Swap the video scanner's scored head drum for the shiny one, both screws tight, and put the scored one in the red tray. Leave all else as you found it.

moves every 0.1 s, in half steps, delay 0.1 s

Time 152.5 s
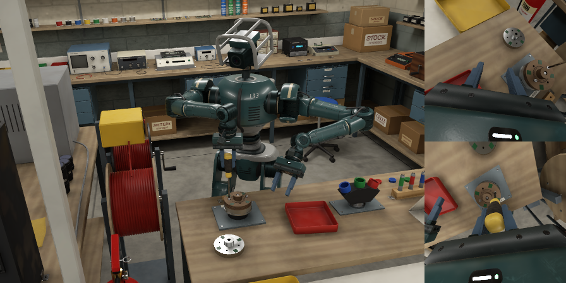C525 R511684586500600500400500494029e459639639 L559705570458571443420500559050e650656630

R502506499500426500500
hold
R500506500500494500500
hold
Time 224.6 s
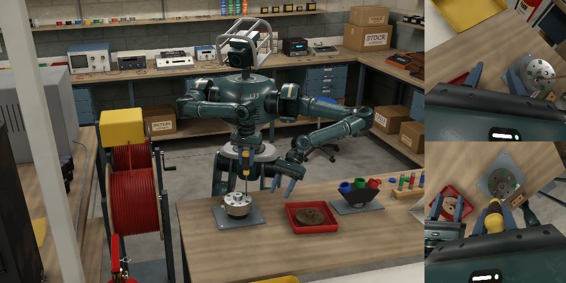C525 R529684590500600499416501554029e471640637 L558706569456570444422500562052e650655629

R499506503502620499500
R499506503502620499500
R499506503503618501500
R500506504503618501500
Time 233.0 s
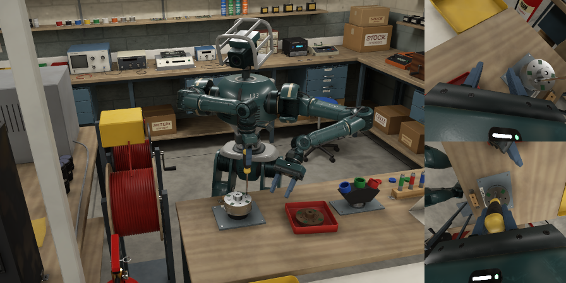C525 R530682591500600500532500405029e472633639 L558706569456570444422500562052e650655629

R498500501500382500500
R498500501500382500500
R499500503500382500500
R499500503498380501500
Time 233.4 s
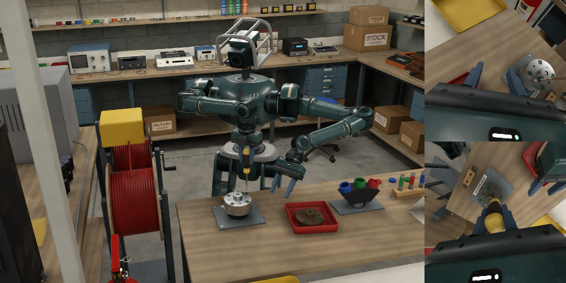C525 R529683591500600500593500463029e471635638 L558706569456570444422500562052e650655629

R498500501500380500500
R497500499500382500500
R497500499499382498500
R498500501500382500500
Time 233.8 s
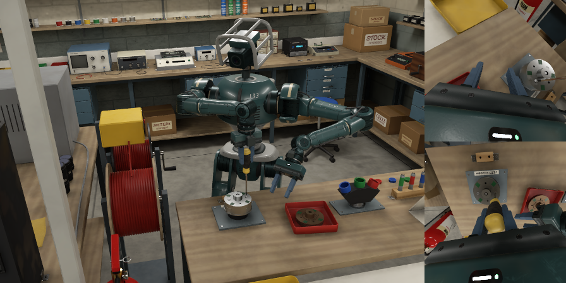C525 R529683591500600500588500547029e471637638 L558706569456570444422500562052e650655629

R500500500500382500500
R499498498500380500500
R499500498500380500500
R499500498500382500500
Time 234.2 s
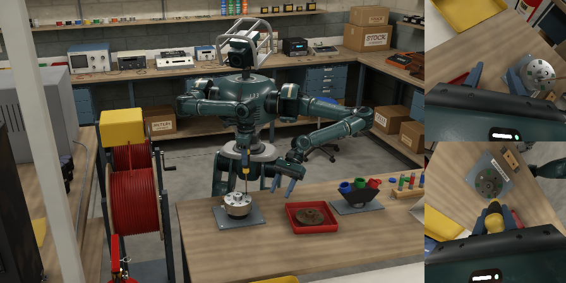C525 R529682591500600500521500598029e470638637 L558706569456570444422500562052e650655629

R501500497500382500500
R501500497500382500500
R500500500500382500500
R500500500500384500500
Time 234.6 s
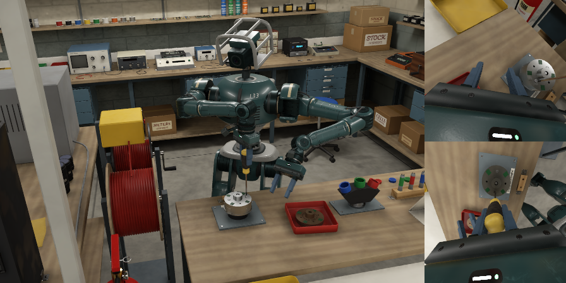C525 R529683591500600500439500579029e471640637 L558706569456570444422500562052e650655629

R501500497500394500500
R501504497500412500500
R502510499500444500500
R500516500500482500500
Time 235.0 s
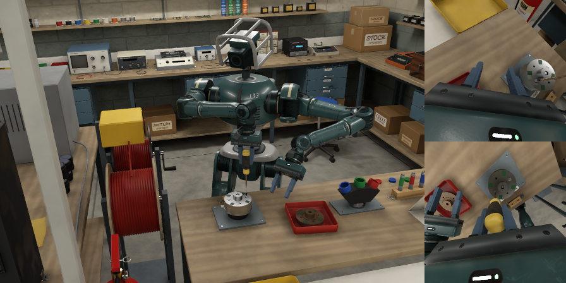C525 R529683590500600500402500521029e471641637 L558706569456570444422500562052e650655629

R498512501500540500500
R498508501502590499500
R498508501502616499500
R499508503503622501500
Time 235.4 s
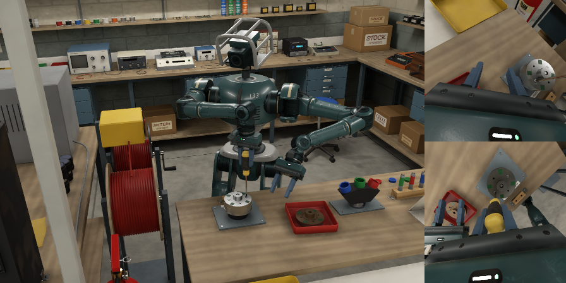C525 R529684590500600500416500555029e471641637 L558706569456570444422500562052e650655629

R499508503503622501500
R500508504502622499500
R500508504500622500500
R501508504503622501500
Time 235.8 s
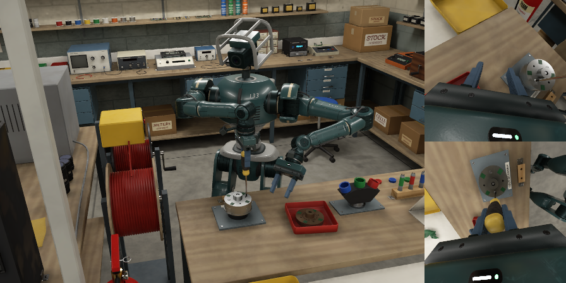C525 R528684591500600499489501599029e470640637 L558706569456570444422500562052e650655629

R501508502502622499500
R501508502502622499500
R503508501502622499500
R503508501502622499500
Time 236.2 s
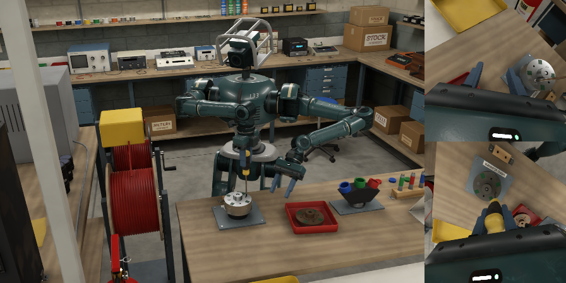C525 R529684591500600499569500572029e470639637 L558706569456570444422500562052e650655629

R503508501502622499500
R503508501502622499500
R502508499502624499500
R504508499502624499500
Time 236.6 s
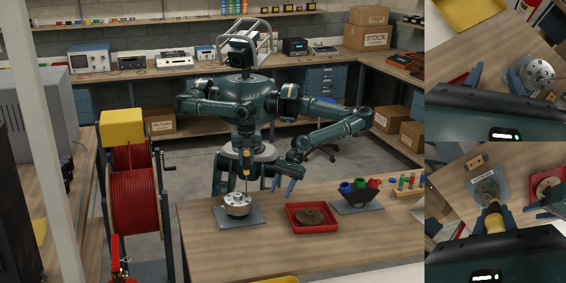C525 R529684591500600499600500493029e470637638 L558706569456570444422500562052e650655629

R504506499502622499500
R502506499502622499500
R502506499500622500500
R502506499500622500500
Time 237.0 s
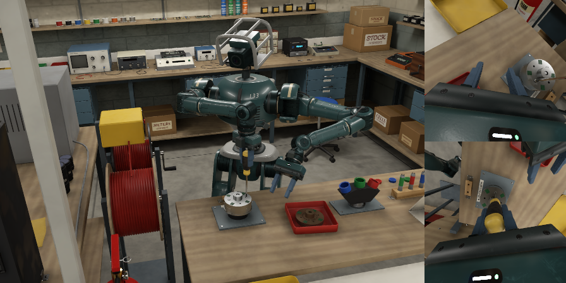C525 R529684591500600500557500418029e471636638 L558706569456570444422500562052e650655629

R501506497502622499500
R501506497502614499500
R501506497500574500500
hold
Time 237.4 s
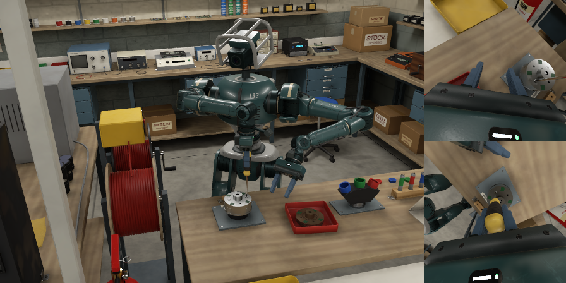C525 R529685591500600500480500402029e471633639 L558706569456570444422500562052e650655629

R500506500500506500500
hold
R500504500502498499500
R500496500502486499500
R501488502500466500500
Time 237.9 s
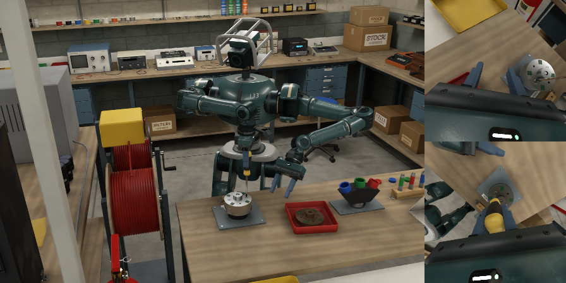C525 R529685591500600500475500403029e471633639 L558706569456570444422500562052e650655629

R501486502500432500500
R501492502500400500500
R499500503500384500500
R498500501500382500500
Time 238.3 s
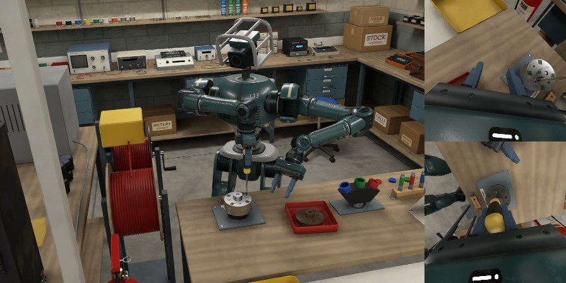C525 R530683591500600500522500402029e472633638 L558706569456570444422500562052e650655630

R498500501500382500500
R501500502500382500500
R499500503498382501500
R498500501497382499500
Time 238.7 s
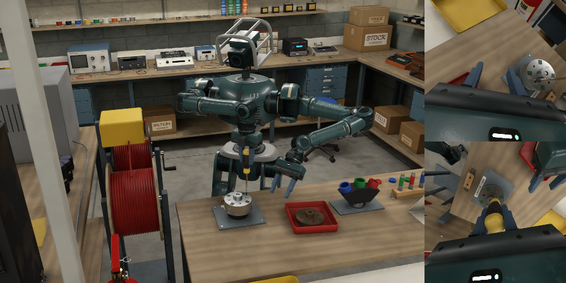C525 R529683591500600501588500453029e471636638 L558706569456570444422500562052e650655629

R497500499499382498500
R497500499500380500500
R498500501500380500500
R500500500500382500500
